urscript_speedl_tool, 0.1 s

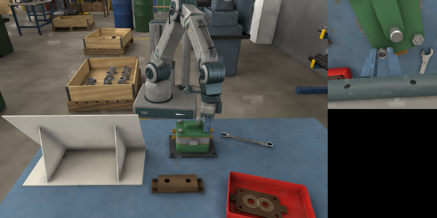R 162 512 726, 0 100 0, 30 0 95, 16. Base. Camera 635, -1 51 86, 100 1 0

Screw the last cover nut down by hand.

speedl(in_tool([0.001, -0.004, 0.001, 0.04, 0.01, 1.11]), a=5)
rq_move(255)
set_base([0.000, 0.000, 0.00])
